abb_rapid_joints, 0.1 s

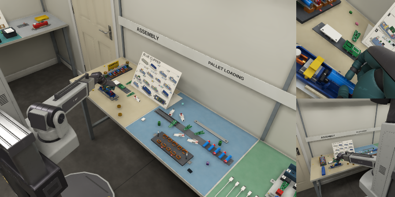R joints -18 78 75 -18 -47 40, 670 178 859, -3 7 -100, 98 -19 -4, 0, tips 18 34 105, 19 60 104, 7 33 70, -8 29 64, -17 31 57. Torso joints 682. Base. Camera -373 -975 2065, 61 45 -65, 59 -81 -1
MoveAbsJ [-18.2,77.5,74.5,-18.5,-46.7,39.6], vmax, fine, tool0;
g_MoveTo 0.0;
Set_thumb [17.9,33.9,105.0];
Set_index [18.6,60.2,104.0];
Set_middle [6.6,32.6,69.7];
Set_ring [-7.5,28.9,64.1];
Set_little [-16.9,30.8,56.8];
Set_torso [682.0];
Set_base [0.0,0.0,0.0];

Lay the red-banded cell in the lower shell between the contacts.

MoveAbsJ [-17.6,77.4,76.1,-16.1,-46.5,37.4], vmax, fine, tool0;
Set_thumb [18.9,44.8,97.1];
Set_index [19.6,52.0,99.9];
Set_middle [6.6,32.7,69.6];
Set_ring [-7.8,29.2,62.6];
Set_little [-16.3,30.9,57.8];
Set_base [-0.1,0.1,0.0];
